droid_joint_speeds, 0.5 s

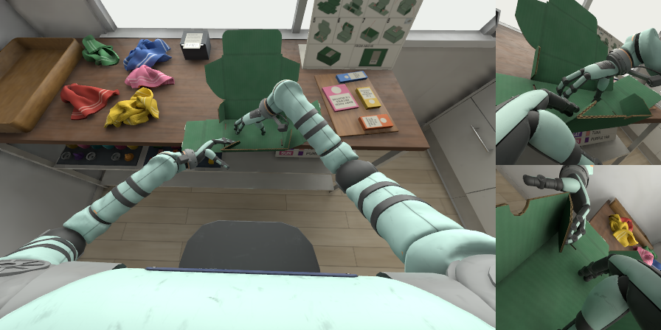R joints 52 15 -29 76 89 -92 -21, 521 6 773, 1 3 -100, 4 100 3, 81, tips 14 -9 102, 18 88 104, 4 90 105. L joints 14 44 -32 112 91 -27 40, 413 73 798, -14 -94 -31, -99 12 8, 81, tips 13 11 103, 17 -86 105, 4 -90 105. Torso joints 197. Base. Head 2 55. Camera 151 1 1294, 41 2 -91, 3 -100 -1

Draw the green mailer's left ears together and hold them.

[0.00, 0.00, 0.00, 0.00, 0.00, 0.00, 0.00, 0.12, 0.000, 0.000, 0.000, 0.000, 0.000, 0.000, 0.000, -0.002, 0.000, -0.05, 0.08, 0.28, -0.09, 0.30, 0.24, -0.23, 0.00, 0.000, 0.000, 0.000, 0.000, 0.000, 0.000, 0.000, 0.000, 0.000, -0.001, 0.000, 0.000, 0.000, 0.00, 0.00]
